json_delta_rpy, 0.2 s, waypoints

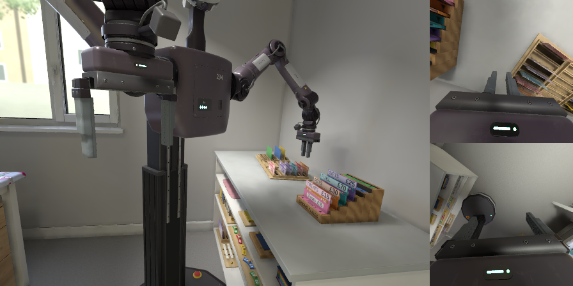R 318 -383 1134, 0 0 -100, 0 -100 0, 110. L 293 581 952, 1 0 -100, -90 44 -1, 20. Base. Camera 605 -542 1198, -62 76 -19, 77 64 4

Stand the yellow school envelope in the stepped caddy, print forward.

{"right": {"position": {"x": 0.0, "y": -0.1, "z": 0.0}}, "left": {"position": {"x": -23.8, "y": 23.2, "z": -1.9}, "rotation": {"roll": -0.1, "pitch": 0.1, "yaw": -9.0}}, "base": {"forward": -0.1, "left": 0.1, "turn_left": 0.0}}
